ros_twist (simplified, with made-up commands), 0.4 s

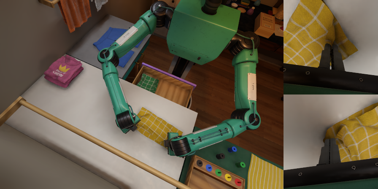R 644 -125 807, -24 11 -96, -88 39 27, 0. L 639 102 805, -25 -11 -96, 87 40 -28, 4. Base. Camera 896 -35 1664, -48 -14 -87, -42 90 9

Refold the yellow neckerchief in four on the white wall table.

right_twist: {linear: {x: -0.007, y: 0.001, z: 0.007}, angular: {x: -0.15, y: -0.33, z: -0.07}}
right_gripper: {position: 0.052}
left_twist: {linear: {x: -0.008, y: -0.005, z: 0.007}, angular: {x: 0.17, y: -0.33, z: 0.06}}
left_gripper: {position: 0.052}
cmd_vel: {linear: {x: 0.000, y: 0.000}, angular: {z: 0.000}}
